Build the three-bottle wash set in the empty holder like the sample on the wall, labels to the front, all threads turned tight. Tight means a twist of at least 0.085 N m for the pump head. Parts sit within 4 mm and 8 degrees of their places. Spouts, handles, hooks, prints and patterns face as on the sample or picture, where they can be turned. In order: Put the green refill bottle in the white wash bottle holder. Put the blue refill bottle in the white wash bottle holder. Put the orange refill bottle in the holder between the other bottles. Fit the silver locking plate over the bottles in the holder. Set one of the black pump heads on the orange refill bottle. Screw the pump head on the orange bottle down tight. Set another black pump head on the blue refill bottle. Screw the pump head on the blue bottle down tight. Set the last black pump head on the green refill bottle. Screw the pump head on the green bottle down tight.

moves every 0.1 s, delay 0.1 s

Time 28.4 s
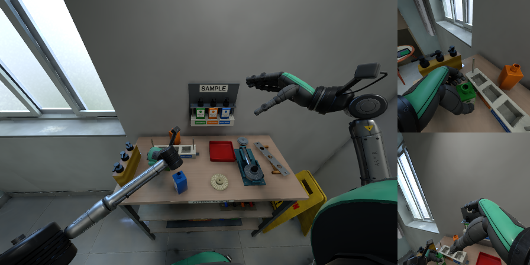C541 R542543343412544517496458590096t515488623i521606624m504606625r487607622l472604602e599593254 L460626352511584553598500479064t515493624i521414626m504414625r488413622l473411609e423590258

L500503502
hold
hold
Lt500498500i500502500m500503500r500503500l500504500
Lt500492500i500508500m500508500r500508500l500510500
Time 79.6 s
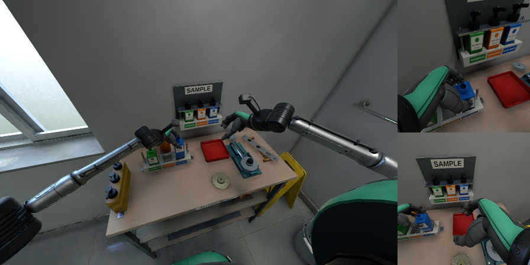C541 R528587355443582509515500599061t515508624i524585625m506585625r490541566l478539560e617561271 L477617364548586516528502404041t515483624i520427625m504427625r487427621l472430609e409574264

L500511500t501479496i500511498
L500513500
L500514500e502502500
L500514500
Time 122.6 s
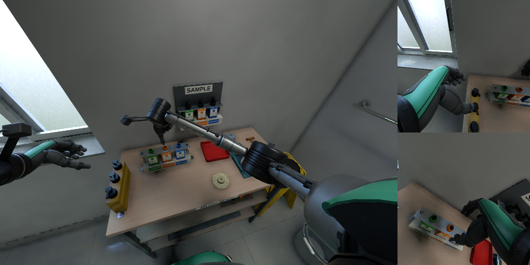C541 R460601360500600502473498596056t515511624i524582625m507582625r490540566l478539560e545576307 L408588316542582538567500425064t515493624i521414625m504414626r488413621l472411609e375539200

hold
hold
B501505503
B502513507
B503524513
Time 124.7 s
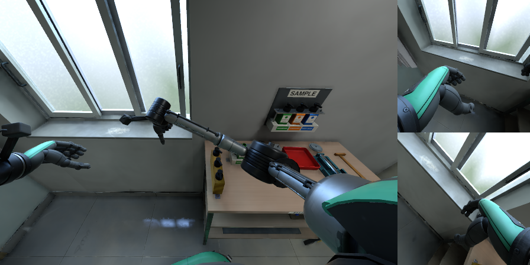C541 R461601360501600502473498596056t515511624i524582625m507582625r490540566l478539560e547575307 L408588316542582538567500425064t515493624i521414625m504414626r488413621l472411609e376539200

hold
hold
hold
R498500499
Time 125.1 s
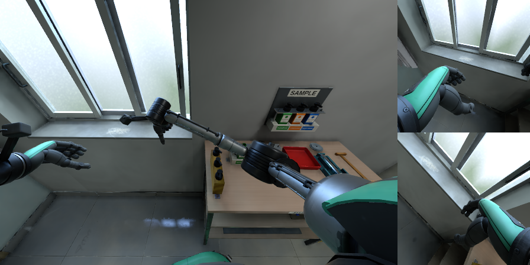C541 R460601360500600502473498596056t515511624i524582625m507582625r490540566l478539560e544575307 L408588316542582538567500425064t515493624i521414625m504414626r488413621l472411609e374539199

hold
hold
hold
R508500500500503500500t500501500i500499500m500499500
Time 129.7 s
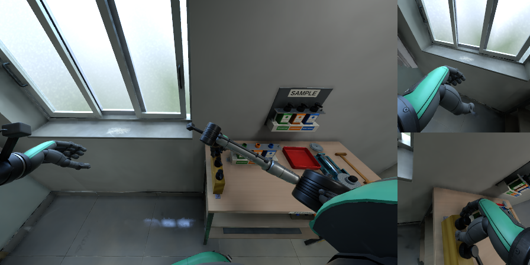C541 R523623356500600500559500581035t515522624i524571625m507572625r490540566l479539560e580587291 L408588316542582538567500425064t515493624i521414625m504414626r488413621l472411609e375539200

Rt500499500i500499500m500499500
Rt500502500i500497500m500498500
Rt501511498i499492499m500492499r500500498l500501498
Rt502519495i499489498m499490497r500500497l500500497
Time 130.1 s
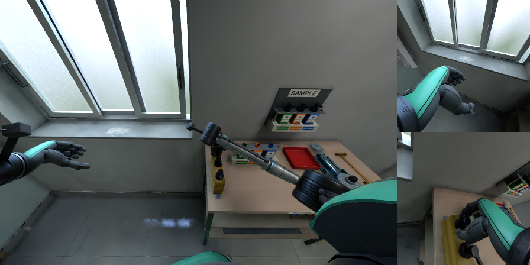C541 R523623356500600500559500581027t515525624i524567625m507568625r490540566l479539560e580587291 L408588316542582538567500425064t515493624i521414625m504414626r488413621l472411609e375539200

Rt502520494i499490497m499491497r500500497
Rt502521494i499489497m499490497r500500497l501500497
Rr500500497
Ri498489497r500500497l501501498
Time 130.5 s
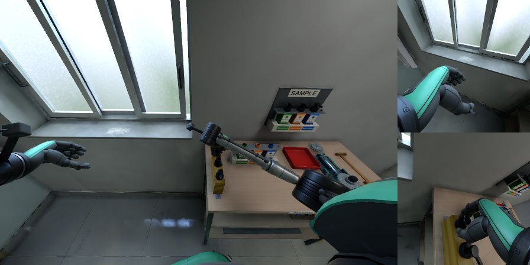C541 R523623356500600500559500581023t515528624i524566625m506566625r490540562l479539556e580587291 L408588316542582538567500425064t515493624i521414625m504414626r488413621l472411609e375539200

Rt501520494m500490496r500500497l500500498
R500499500
R500494500t501519494m500491496r500501497l500500498
R500487500
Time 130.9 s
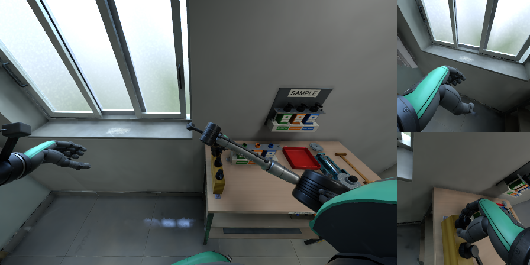C541 R523622356500600500559500581023t515527624i524565625m506566625r490540559l479539553e580587291 L408588316542582538567500425064t515493624i521414625m504414626r488413621l472411609e375539200

R500480500
R500473500r499501499l500501499e501492508
R500464500e500489511
R500456500e500483516
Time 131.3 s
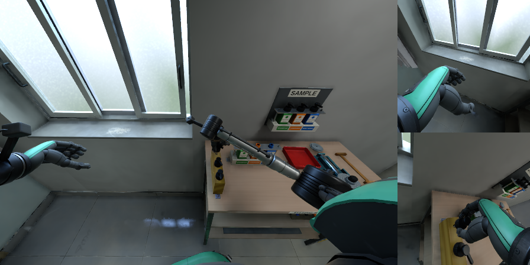C541 R523613356500600500559500581023t515527624i524565625m506566625r490541557l479540552e580585293 L408588316542582538567500425064t515493624i521414625m504414626r488413621l472411609e375539200

R501450500500499501500t502520494r500502499l500501499e512460526
R505450501499497500500e523443527
R517462503499492500500e531452511
R526477504499486500500e536470492
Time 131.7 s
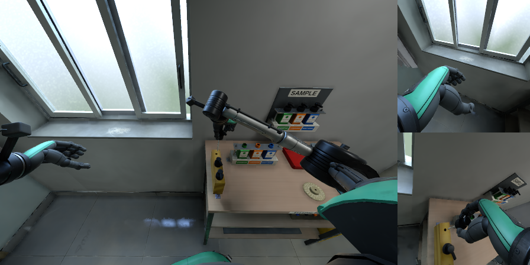C541 R524593357500600500556500583023t515527624i524565625m506566625r490543556l478541551e585570302 L408588316542582538567500425064t515493624i521414625m504414626r488413621l472411609e375539199

R531491505499482500500
R532495506500481500500
R532499506500481500500
R531499506500481500500
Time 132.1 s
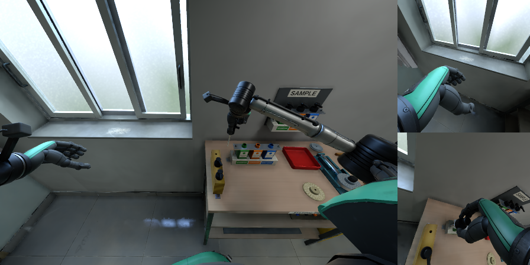C541 R537589359500600500533500594023t515527624i524565625m506566625r490543556l478541551e600560296 L408588316542582538567500425064t515493624i521414625m504414626r488413621l472411609e375539200

R531500506500482501500
R531500506500482501500
R531499505500482500500
R531499505500481500500
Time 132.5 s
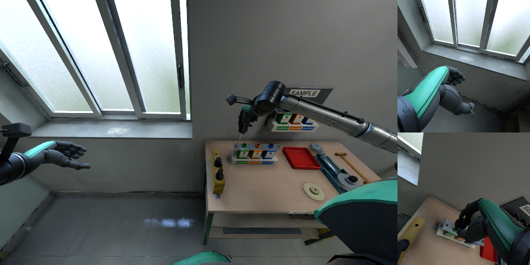C541 R550589362500600500506500600023t515527624i524565625m506566625r490543556l478541551e613550284 L408588316542582538567500425064t515493624i521414625m504414626r488413621l472411609e375539200

R532499506500481500500
R532499506500482500500
R531499506500482501500
R530500506500482501500
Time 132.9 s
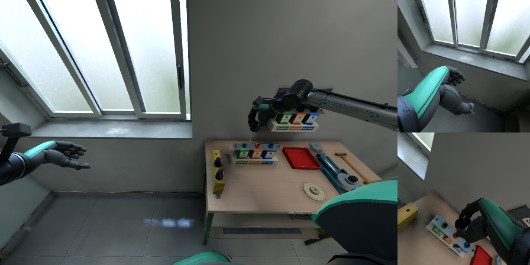C541 R563588364500600500479500598023t515527624i524565625m506566625r490543556l478541551e620538274 L408588316542582538567500425064t515493624i521414625m504414626r488413621l472411609e375539200

R528499506501484500500
R523500504501487500500
R515505502500491500500
R509510501500494500500
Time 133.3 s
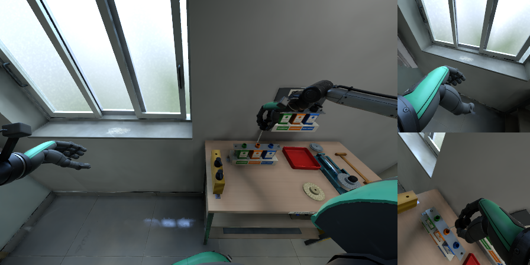C541 R574588367499600501459499591023t515527624i524565625m506566625r490543556l478541551e622532269 L408588316542582538567500425064t515493624i521414625m504414626r488413621l472411609e375539200

R504508501
hold
hold
hold
R500503499
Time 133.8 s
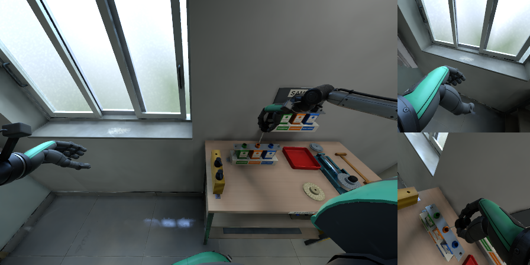C541 R575591367500600501456499590023t515527624i524565625m506566625r490543556l478541551e622532269 L408588316542582538567500425064t515493624i521414625m504414626r488413621l472411609e375539200

R500506499499500500500t501519494
R500510500
R500513500
R500518500
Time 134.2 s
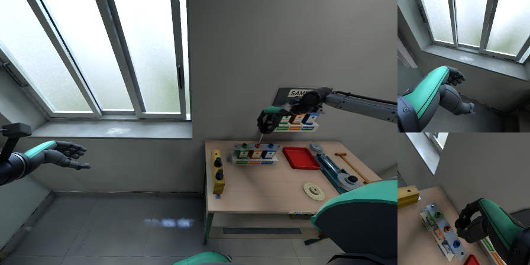C541 R575594367499600500456500590023t515527624i524565625m506566625r490543556l478541551e622533270 L408588316542582538567500425064t515493624i521414625m504414626r488413621l472411609e375539200

R500522500
R500528500
R500531500
R500529500
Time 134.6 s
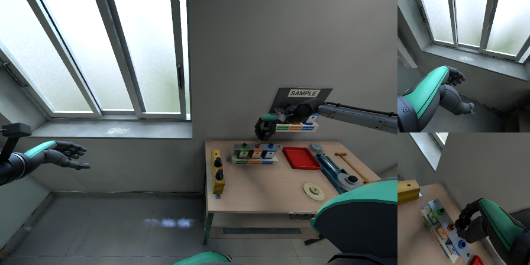C541 R576604367500600500456500590023t514527624i524565625m506566625r490543556l478541551e621535271 L408588316542582538567500425064t515493624i521414625m504414626r488413621l472411609e375539200

R500523500
R500515499
R500508499
R500505499
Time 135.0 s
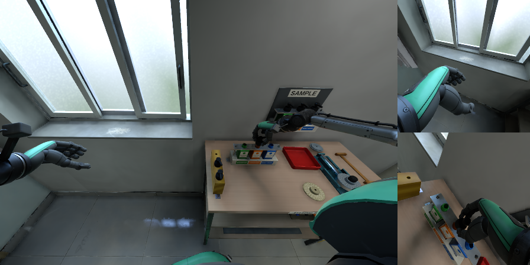C541 R576613367500600500456500590023t514527624i524565625m506566625r490543556l478541551e621539273 L408588316542582538567500425064t515493624i521414625m504414626r488413621l472411609e375539199

R500504500
R500504500
R500504500
R500503500
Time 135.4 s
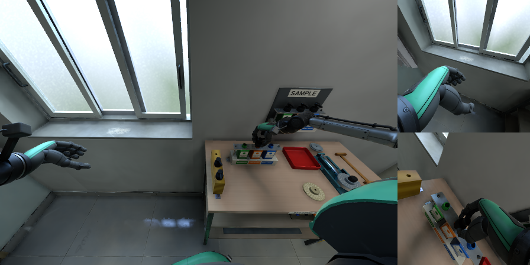C541 R576615367500600500456500590023t514527624i524565625m506566625r490543556l478541551e621540273 L408588316542582538567500425064t515493624i521414625m504414626r488413621l472411609e375539200

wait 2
R500502500
R500503500
R500504500
R500505500t502521494
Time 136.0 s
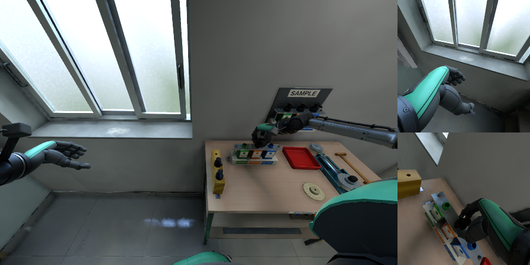C541 R576616367500600500456499590023t514527624i524565625m506565624r490543556l478541551e621540274 L408588316542582538567500425064t515493624i521414625m504414626r488413621l472411609e375539200

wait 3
R500503500
hold
R501503500499502499500
R501504499499513499500
R500504499499526500500
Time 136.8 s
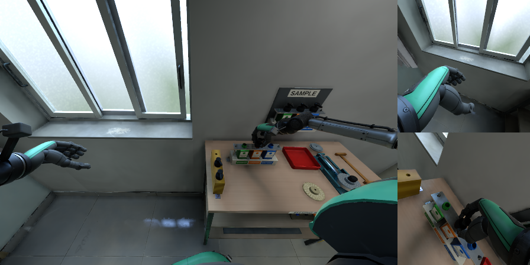C541 R576616367500600500457500590023t514527624i524565625m506565624r490543556l478541551e620540274 L408588316542582538567500425064t515493624i521414625m504414626r488413621l472411609e375539200

R500504499500533500500
R500504499500540500500
R501504499500548500500
R501503500500540500500
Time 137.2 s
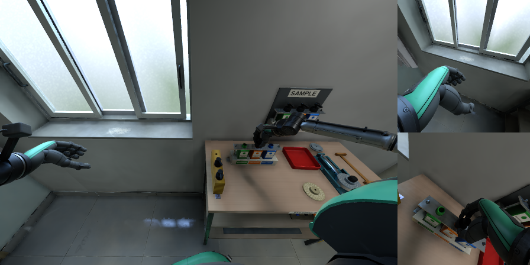C541 R576616367500600500500500600023t514527624i524565625m506565624r490543556l478541551e620541274 L408588316542582538567500425064t515493624i521414625m504414626r488413621l472411609e375539200

R501503500500521499500
hold
hold
Rt503520494m500492498
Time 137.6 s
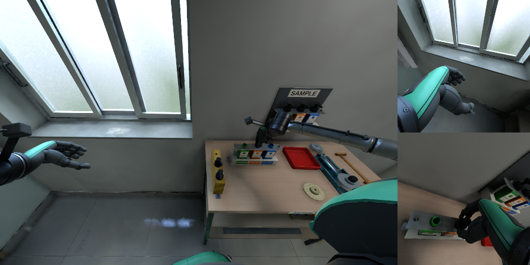C541 R576616367500600500536500593023t514527624i524565625m506565624r490543556l478541551e618547277 L408588316542582538567500425064t515493624i521414625m504414626r488413621l472411609e375539200

Rt501510498i499495499m500496499
Rt499500500i500501500m500500499
Rt500499500m500501500
Rt500499500i500502500m500502500
Rt500498500i500502500m500502500
Rt500497500i500503500m500503500
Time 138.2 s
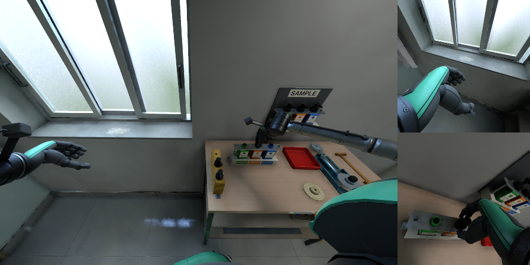C541 R576616367500600500536500593027t514525624i524567625m506567625r490543556l478541551e618547277 L408588316542582538567500425064t515493624i521414625m504414626r488413621l472411609e375539200

R500500500t501492500i500510500m500508500r500499502l500499501
Ri500508500m500507501r500498506l500498505
Rr500499504l500499504
Rr500497504l500500504
